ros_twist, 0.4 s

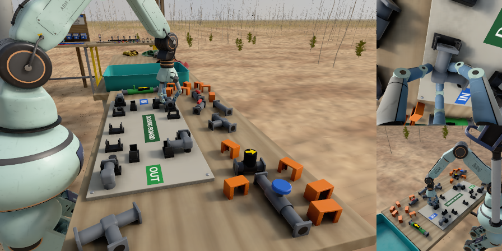R 453 149 864, -1 1 -100, -85 53 1, 35, tips 0 -24 146, 23 14 146, -22 14 146. Base. Camera 67 -740 1197, 44 79 -43, 87 -49 -1

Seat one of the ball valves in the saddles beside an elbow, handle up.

twist: {linear: {x: 0.000, y: 0.000, z: 0.014}, angular: {x: 0.00, y: 0.00, z: 0.00}}
gripper: {position: 0.064}
thumb: {thumb_x: 0.000, thumb_y: -0.037, thumb_z: 0.003}
index: {index_x: 0.028, index_y: 0.015, index_z: 0.000}
middle: {middle_x: -0.029, middle_y: 0.013, middle_z: 0.003}
cmd_vel: {linear: {x: 0.000, y: 0.000}, angular: {z: 0.000}}
